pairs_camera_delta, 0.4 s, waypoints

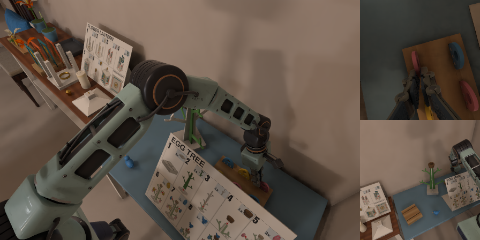R 296 231 751, 25 78 57, -66 57 -49, 5. Base. Camera 780, 1 -65 -76

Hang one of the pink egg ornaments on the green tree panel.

position x=-13 y=-108 z=-78 rotation rx=+0.0 ry=-3.1 rz=-3.8 grip=-5 | base forward=+0 left=+0 turn_left=+0.0
